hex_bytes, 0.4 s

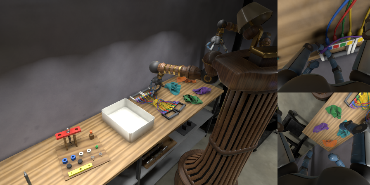R 780 644 1766, 0 100 0, -70 0 71, 163, tips 0 -148 155, 79 1 179, 0 35 132, -80 0 179. L 229 1129 1812, -24 97 6, -24 0 -97, 163, tips 0 149 155, 12 0 178, 0 -34 132, -17 0 179. Base. Camera 1170, 3 54 84, 100 -5 0

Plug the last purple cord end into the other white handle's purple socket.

8058027FF8008008002AE8008008008008008008008008008008008007F180D7B88008008002A3800800800800800800800800800800800800800800800
